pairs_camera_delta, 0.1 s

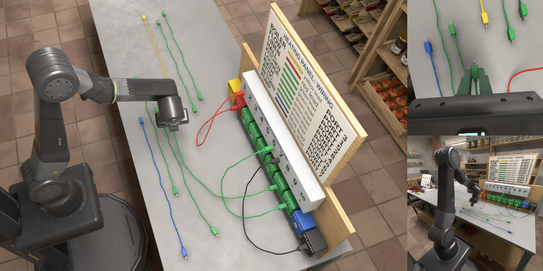R -116 -47 1325, -7 14 99, 98 -17 9, 13. Base. Camera 1178, 0 -52 -85

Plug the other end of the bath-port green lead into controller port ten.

position x=+19 y=+36 z=-42 rotation rx=+0.0 ry=+4.1 rz=+6.9 grip=-13 | base forward=+0 left=+0 turn_left=+0.0
